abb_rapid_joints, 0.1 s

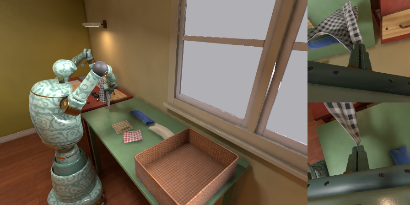R joints 155 20 -137 117 -23 23 -52, 448 8 274, 17 62 -77, 98 -15 9, 2. L joints 131 50 -77 113 157 -135 89, 433 220 393, 33 -1 -95, 45 88 15, 2. Torso joints 281. Base. Camera -78 -1315 819, 55 72 -43, 79 -61 0
T_ROB_R: MoveAbsJ [155.3,19.8,-137.1,116.5,-22.6,23.5,-52.4], vmax, fine, tool0;
T_ROB_R: g_MoveTo 1.7;
T_ROB_L: MoveAbsJ [131.0,49.8,-77.3,113.3,157.0,-135.0,88.9], vmax, fine, tool0;
T_ROB_L: g_MoveTo 1.7;
Set_torso [280.6];
Set_base [0.0,0.0,0.0];

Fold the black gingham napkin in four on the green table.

T_ROB_R: MoveAbsJ [158.2,19.2,-135.7,116.0,-29.7,31.0,-48.6], vmax, fine, tool0;
T_ROB_R: g_MoveTo 0.3;
T_ROB_L: MoveAbsJ [131.1,51.2,-76.9,116.3,157.3,-134.7,81.5], vmax, fine, tool0;
T_ROB_L: g_MoveTo 0.0;
Set_base [0.0,0.1,0.0];
